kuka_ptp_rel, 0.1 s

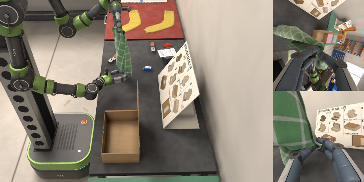R joints -7 -15 88 103 -54 -21, 518 -46 129, 94 34 0, 34 -94 0, 0, tips 0 -7 145, 12 2 147, -12 1 146. L joints 4 6 123 86 -86 130, 486 35 368, 13 -75 -64, 12 -63 76, 0, tips 0 5 145, 12 -6 147, -12 -2 147. Torso joints 697. Base. Camera 583 -1199 1151, -1 70 -71, 100 0 -1

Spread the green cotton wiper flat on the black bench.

R: PTP_REL {A1 0.20, A2 -0.61, A3 2.42, A4 -2.02, A5 1.04, A6 5.74}
R: GRIP(0.1)
L: PTP_REL {A1 -0.07, A2 0.20, A3 0.74, A4 -1.70, A5 -0.08, A6 0.54}
